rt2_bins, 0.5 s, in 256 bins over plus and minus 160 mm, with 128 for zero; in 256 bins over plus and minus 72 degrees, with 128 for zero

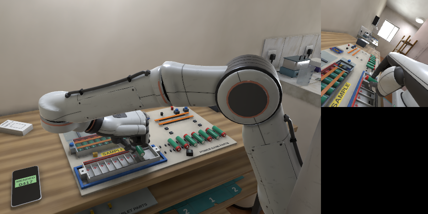R 445 277 889, 20 -31 -93, 21 -91 35, 2, tips 22 49 176, 23 82 177, 9 64 89, -15 61 79, -31 59 72. Base. Camera -213 385 1360, 86 -23 -45, -24 -97 4

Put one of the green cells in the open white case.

0 126 133 125 126 127 128 255 127 129 128 128 128 128 128 128 128 128 128 128 128 128 128 128 128 128
